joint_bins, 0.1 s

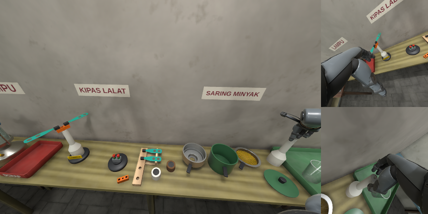R joints 46 99 -92 33 -61 39 -152, 363 -887 233, 0 -5 -100, 18 -98 5, 40, tips 17 18 123, 26 75 125, 6 75 124, -13 40 67. L joints -13 74 53 130 87 -98 25, 406 430 454, 0 0 -100, -100 0 0, 96, tips 17 13 122, 29 -106 123, 6 -107 125, -18 -107 121. Torso joints 771. Base. Camera 137 -24 697, 83 -23 -51, -26 -96 0

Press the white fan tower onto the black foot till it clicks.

141 128 100 132 146 119 124 92 129 134 126 128 126 127 128 125 126 128 128 128 129 129 128 127 129 127 128 255 128 128 128 128 128 128 128 128 128 128 128 128 126 128 128 128
